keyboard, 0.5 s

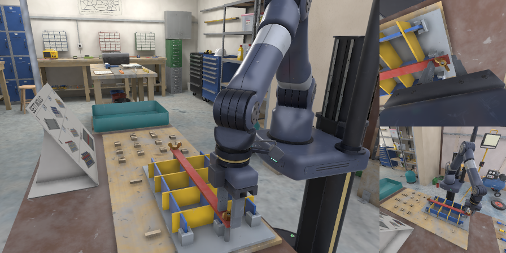R 85 343 447, 0 100 0, 36 0 -93, 46. Base. Camera 434, 0 32 95, 100 -1 0

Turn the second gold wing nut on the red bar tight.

> x43
